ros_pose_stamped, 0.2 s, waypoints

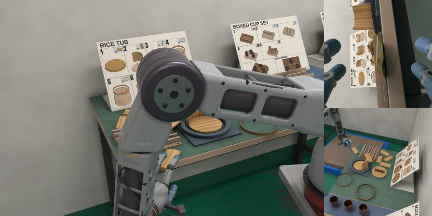R 702 -168 7, -40 -92 1, 8 -4 -100, 91, tips 18 -53 147, 18 54 147, -18 53 147, -18 -53 146. Camera 723 543 562, -1 -90 -44, -100 4 -5
pose: {position: {x: 0.7015, y: -0.1678, z: 0.0070}, orientation: {x: -0.176, y: -0.683, z: 0.700, w: 0.115}}
gripper: {position: 0.0908}
thumb: {thumb_x: 0.0184, thumb_y: -0.0531, thumb_z: 0.1468}
index: {index_x: 0.0184, index_y: 0.0537, index_z: 0.1467}
middle: {middle_x: -0.0184, middle_y: 0.0532, middle_z: 0.1467}
ring: {ring_x: -0.0184, ring_y: -0.0527, ring_z: 0.1464}

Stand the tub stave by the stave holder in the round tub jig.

pose: {position: {x: 0.6939, y: -0.1840, z: 0.0060}, orientation: {x: -0.176, y: -0.685, z: 0.698, w: 0.116}}
gripper: {position: 0.0674}
thumb: {thumb_x: 0.0184, thumb_y: -0.0437, thumb_z: 0.1468}
index: {index_x: 0.0184, index_y: 0.0388, index_z: 0.1466}
middle: {middle_x: -0.0184, middle_y: 0.0389, middle_z: 0.1467}
ring: {ring_x: -0.0184, ring_y: -0.0412, ring_z: 0.1464}
